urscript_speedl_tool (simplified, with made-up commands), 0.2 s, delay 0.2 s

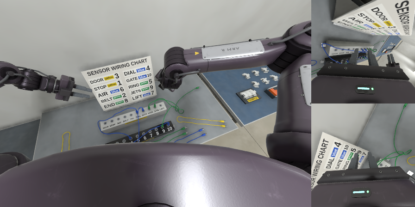R 50 450 399, -3 77 64, 76 43 -48, 28. L -363 460 325, 66 72 22, 53 -65 54, 28. Base. Head 0 60. Camera 707, 0 87 49, 100 0 0

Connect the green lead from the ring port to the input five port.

right: speedl(in_tool([0.112, -0.013, 0.038, -0.13, 0.17, 1.03]), a=5)
right: rq_move(189)
left: speedl(in_tool([0.000, 0.000, 0.000, 0.00, 0.00, 0.00]), a=5)
left: rq_move(190)
set_base([0.000, 0.000, 0.00])
set_head([0.00, 0.00])
